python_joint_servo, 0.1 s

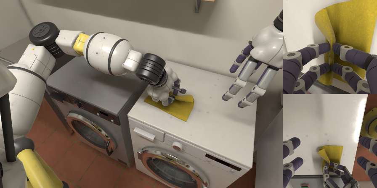R joints 111 10 -80 50 107 -108 -148, 823 -83 250, -4 17 -98, -97 -25 0, 149, tips 29 -87 234, 29 87 235, -29 88 235, -29 -88 234. L joints 112 34 -98 113 -106 84 -93, 764 188 65, 55 7 -84, -83 -11 -55, 2, tips 30 16 233, 29 -11 235, -29 -10 235, -29 16 234. Torso joints 440. Camera 230 -129 704, 49 48 -73, 67 -74 -4
right.servo_j([1.944, 0.175, -1.393, 0.867, 1.864, -1.884, -2.584])
right.gripper.move(0.149)
right.move_thumb(0.029, -0.087, 0.234)
right.move_index(0.029, 0.087, 0.235)
right.move_middle(-0.029, 0.088, 0.235)
right.move_ring(-0.029, -0.088, 0.234)
left.servo_j([1.957, 0.602, -1.719, 1.969, -1.848, 1.467, -1.625])
left.gripper.move(0.002)
left.move_thumb(0.030, 0.016, 0.233)
left.move_index(0.029, -0.011, 0.235)
left.move_middle(-0.029, -0.010, 0.235)
left.move_ring(-0.029, 0.016, 0.234)
torso.move(0.440)

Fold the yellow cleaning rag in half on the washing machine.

right.servo_j([1.944, 0.175, -1.394, 0.866, 1.863, -1.885, -2.584])
right.gripper.move(0.150)
right.move_thumb(0.029, -0.088, 0.235)
right.move_index(0.029, 0.088, 0.235)
right.move_ring(-0.029, -0.087, 0.235)
left.servo_j([1.946, 0.607, -1.734, 2.031, -1.890, 1.471, -1.566])
left.gripper.move(0.000)
left.move_thumb(0.030, -0.006, 0.223)
left.move_index(0.029, 0.026, 0.215)
left.move_middle(-0.029, 0.025, 0.215)
left.move_ring(-0.029, -0.018, 0.217)
